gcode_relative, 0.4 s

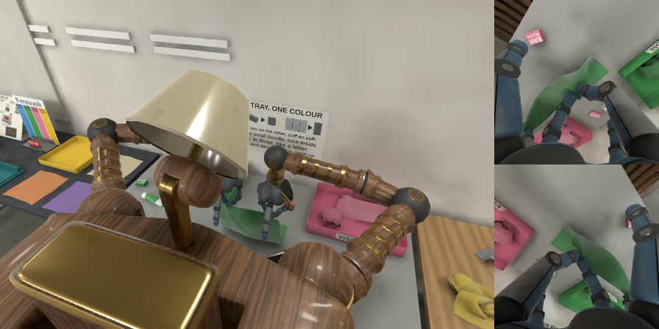R 537 -56 1077, 8 0 -100, 2 100 0, 1, tips 0 -7 180, 116 0 177, 0 14 180, -116 0 177. L 537 140 1078, 8 0 -100, 1 100 0, 3, tips 0 12 177, 115 0 177, 3 -10 177, -116 0 177. Base. Camera -249 -229 1908, 75 27 -60, 34 -94 -1

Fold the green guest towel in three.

T1 G91 G1 X-24.2 Y1.1 Z-24.9 A0.0 B1.2 C0.0 S0.0
T2 G91 G1 X-24.2 Y0.5 Z-25.0 A0.2 B1.1 C0.0 S0.0
